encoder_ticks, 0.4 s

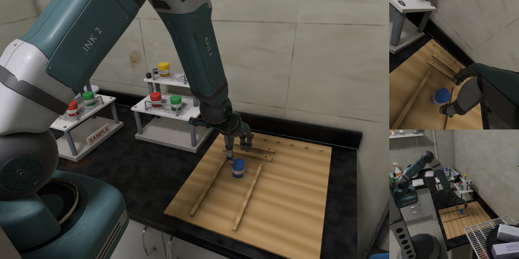R joints 30 43 119 -19 -7, 516 -246 90, -4 -6 -100, 91 -41 -1, 64, tips 15 7 124, 24 86 126, 6 86 125. Torso joints 712. Base. Camera -147 -313 601, 81 24 -53, 25 -97 -6
2384,2539,3397,1837,1970,64,15,7,124,24,86,126,6,86,125,712,0,0,2048

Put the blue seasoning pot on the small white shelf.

2386,2576,3382,1815,1969,53,15,13,124,24,81,126,6,80,125,712,0,0,2048
